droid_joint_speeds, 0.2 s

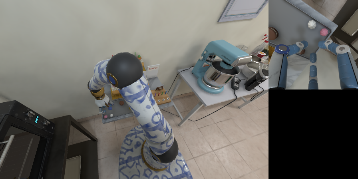R joints -33 28 3 112 -3 40 -54, 408 245 67, 0 -1 -100, -2 100 -1, 29, tips 0 -23 147, 19 11 146, -19 11 147. Torso joints 524. Base. Head -14 51. Camera 14 132 723, 61 -16 -78, -25 -97 0

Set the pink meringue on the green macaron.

[-0.23, 0.00, 0.07, 0.23, -0.09, -0.24, 0.13, 0.80, 0.000, 0.000, 0.000, 0.000, 0.000, 0.000, 0.000, 0.000, 0.000, 0.000, 0.000, 0.000, 0.00, 0.00, 0.00]
